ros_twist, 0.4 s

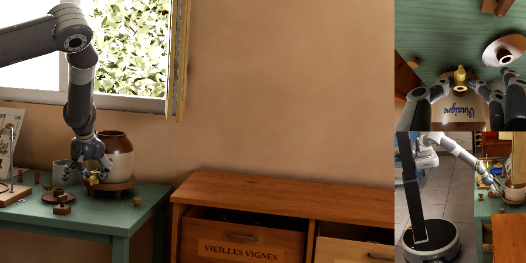R 566 -388 827, 52 -13 -84, 30 95 4, 23, tips 0 -24 175, 30 97 176, 0 22 177, -30 95 177. Camera -1320 -562 1320, 98 -9 -17, -8 -99 6

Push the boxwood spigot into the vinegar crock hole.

twist: {linear: {x: -0.003, y: -0.002, z: 0.000}, angular: {x: 0.00, y: 0.00, z: 0.00}}
gripper: {position: 0.036}
thumb: {thumb_x: 0.000, thumb_y: -0.062, thumb_z: 0.016}
index: {index_x: 0.000, index_y: 0.015, index_z: -0.009}
middle: {middle_x: 0.000, middle_y: 0.083, middle_z: 0.026}
ring: {ring_x: 0.000, ring_y: 0.018, ring_z: -0.009}
